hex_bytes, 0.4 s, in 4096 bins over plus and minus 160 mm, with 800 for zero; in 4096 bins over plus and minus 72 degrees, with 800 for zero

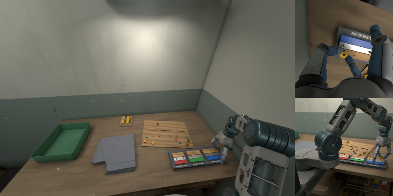R 529 697 423, 0 100 0, -92 0 39, 18, tips 0 -18 156, 98 0 155, 0 19 156, -98 0 156. Base. Camera 772, 0 52 85, 100 0 0

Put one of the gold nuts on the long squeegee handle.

881792828800800800FA9800800800800800800800800800800800800800800800
